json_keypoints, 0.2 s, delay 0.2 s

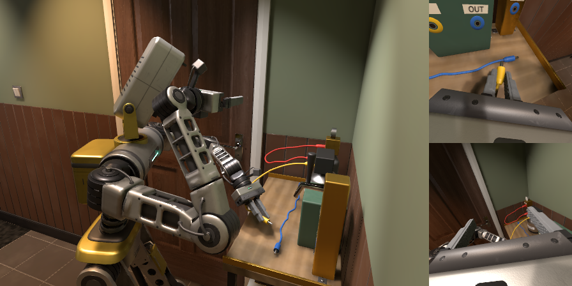R 324 -46 488, 52 85 -7, 85 -52 -4, 110. L 474 14 65, 52 -60 -60, -75 -66 1, 17. Base. Camera 347 -840 621, -5 95 -32, 100 5 0
{"right": {"points": [261.8, -148.3, 496.3, 268.7, -12.2, 490.7, 379.4, -80.1, 485.1]}, "left": {"points": [410.9, 85.8, 136.8, 460.2, 1.5, 64.7, 487.6, 25.6, 64.5]}, "base": [0.0, 0.0, 0.000]}

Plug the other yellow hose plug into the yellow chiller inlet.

{"right": {"points": [261.8, -148.4, 496.1, 268.9, -12.3, 490.5, 379.5, -80.3, 484.9]}, "left": {"points": [429.3, 108.2, 155.7, 505.2, 48.5, 83.7, 515.9, 65.9, 83.5]}, "base": [-0.1, 0.0, 0.000]}
